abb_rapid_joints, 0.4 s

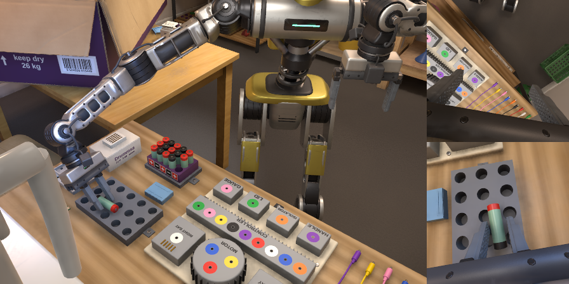R joints 43 57 -35 39 -82 80 -93, 480 -510 43, 27 47 -84, 87 -49 0, 30. L joints 111 33 -89 105 110 -97 74, 392 99 322, 0 0 -100, 0 100 0, 110. Torso joints 420. Base. Camera 1165 -178 797, -79 -5 -62, -8 100 1
T_ROB_R: MoveAbsJ [43.0,56.6,-34.8,39.3,-81.7,80.0,-93.5], vmax, fine, tool0;
T_ROB_R: g_MoveTo 29.5;
T_ROB_L: MoveAbsJ [111.1,32.9,-89.1,105.1,110.4,-97.1,73.7], vmax, fine, tool0;
T_ROB_L: g_MoveTo 110.0;
Set_torso [420.1];
Set_base [0.0,0.0,0.0];

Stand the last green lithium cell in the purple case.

T_ROB_R: MoveAbsJ [46.0,58.6,-43.2,52.2,-95.2,78.5,-77.2], vmax, fine, tool0;
T_ROB_L: MoveAbsJ [111.1,32.9,-89.1,105.1,110.5,-97.1,73.7], vmax, fine, tool0;
